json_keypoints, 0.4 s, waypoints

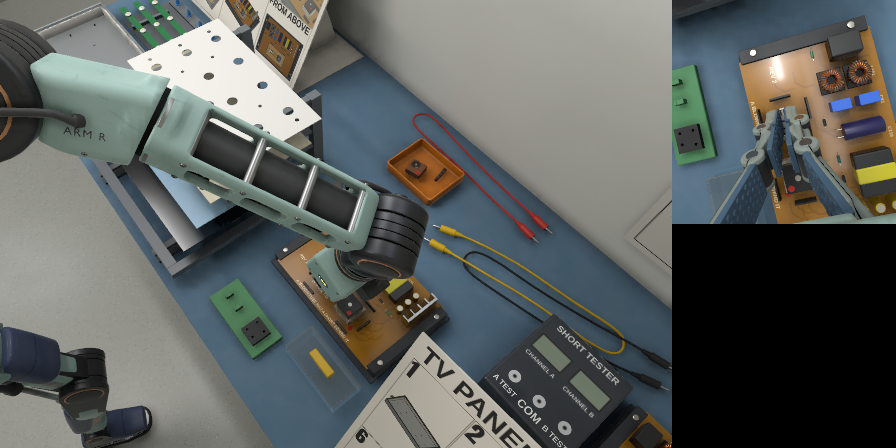R 618 18 56, -15 34 -93, 92 40 0, 5. Base. Camera 545 -308 754, 13 50 -85, 97 -26 0
{"arm": {"points": [636.1, -23.2, 167.1, 606.9, 13.1, 55.8, 629.9, 23.0, 55.8]}, "base": [0.0, 0.0, 0.000]}

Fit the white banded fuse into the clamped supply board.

{"arm": {"points": [637.7, -23.6, 168.6, 609.8, 14.9, 57.9, 628.1, 22.8, 57.9]}, "base": [0.7, -0.1, 0.000]}
